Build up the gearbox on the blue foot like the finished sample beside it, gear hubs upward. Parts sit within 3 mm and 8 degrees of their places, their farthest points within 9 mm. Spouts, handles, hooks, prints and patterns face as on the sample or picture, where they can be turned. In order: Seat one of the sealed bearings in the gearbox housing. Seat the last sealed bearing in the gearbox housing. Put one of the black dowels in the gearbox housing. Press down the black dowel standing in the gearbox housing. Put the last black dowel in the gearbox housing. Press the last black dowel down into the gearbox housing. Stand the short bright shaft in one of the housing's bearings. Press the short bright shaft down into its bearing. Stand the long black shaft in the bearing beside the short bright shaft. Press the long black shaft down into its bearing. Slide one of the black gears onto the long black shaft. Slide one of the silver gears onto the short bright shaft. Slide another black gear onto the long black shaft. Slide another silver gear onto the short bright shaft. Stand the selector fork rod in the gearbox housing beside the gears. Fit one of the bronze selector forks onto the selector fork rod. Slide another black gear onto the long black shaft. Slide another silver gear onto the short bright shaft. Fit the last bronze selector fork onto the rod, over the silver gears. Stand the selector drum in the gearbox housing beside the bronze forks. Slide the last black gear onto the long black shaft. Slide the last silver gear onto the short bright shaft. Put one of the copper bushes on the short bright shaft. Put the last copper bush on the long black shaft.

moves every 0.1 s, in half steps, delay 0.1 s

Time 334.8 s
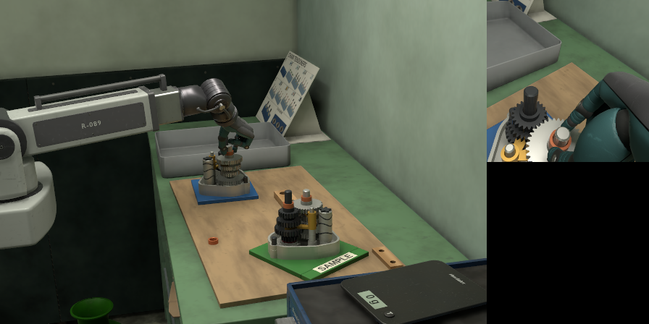C517 R486632709473592528580505559005t516528623i516563622m507533578r491529570l482531562e458587665

Rt499500500i500499500r501500500l500499500
Rt500499500i500501500r501500500l500499500
Rr499500500l500501500
Rt501499500i500502500r499500500l500501500
Rt500499500
Rt500497500i499503500
Rt500498500
Rt500500499i500502500m500501502r500500502l500500502
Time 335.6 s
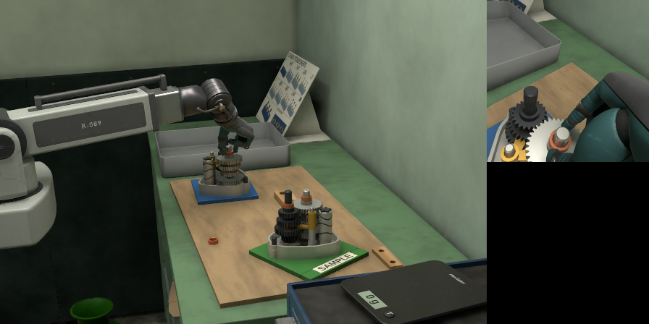C517 R486632709473592528580505559008t516526623i515566623m507533578r491529570l482531562e458588665

Ri500501500m500501503r500501503
R502492500t499502499r500500504l501500505
R502480500m499501503r500501503l501500505
R502472498t499501500m499501503r500501503
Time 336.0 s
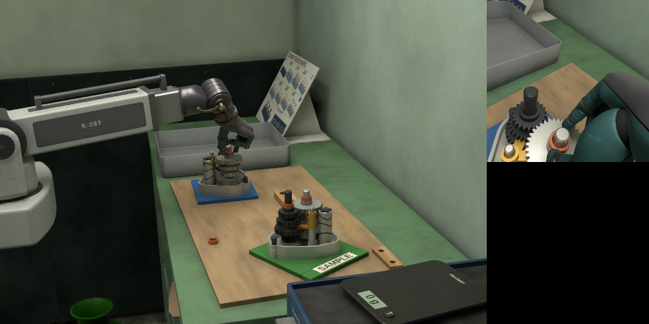C517 R486631709473592528580505559010t516526622i515568623m507534580r491530573l482531564e458587665

R502468498m499501503r500501503l500501504
R502474498m500501503r500501502
Rm500501503
Rl500501502
